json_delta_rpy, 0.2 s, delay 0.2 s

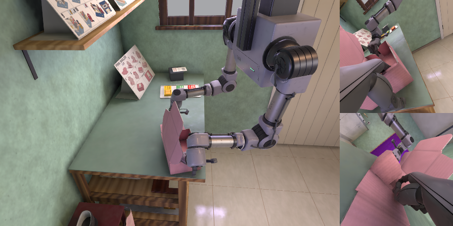R 398 -139 805, 37 41 -83, 16 85 49, 0, tips 32 78 94, 26 108 123, 5 40 64, -11 37 59, -27 36 54. L 348 131 817, 0 -2 -100, 1 100 -2, 43, tips 15 -17 124, 23 -75 126, 5 -76 125, -13 -77 122, -34 -77 109. Base. Camera 553 811 1653, -13 -80 -58, -98 19 -4

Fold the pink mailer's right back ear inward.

{"right": {"position": {"x": 5.2, "y": 7.1, "z": -1.5}, "rotation": {"roll": 1.0, "pitch": -0.1, "yaw": -1.6}, "index": {"index_x": 0.1, "index_y": 1.5, "index_z": -0.4}}, "left": {"grip": 0.43}}
